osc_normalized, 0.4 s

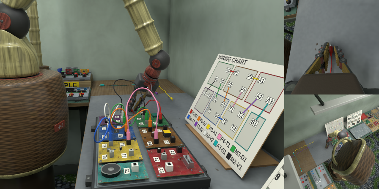R 402 285 825, -48 29 -82, 81 51 -29, 17. Base. Camera 711 -701 1160, -25 93 -26, 96 26 1

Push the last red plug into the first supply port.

[0.000, 0.000, 0.000, 0.000, 0.000, 0.000, 0.88, 0.000, 0.000, 0.000]
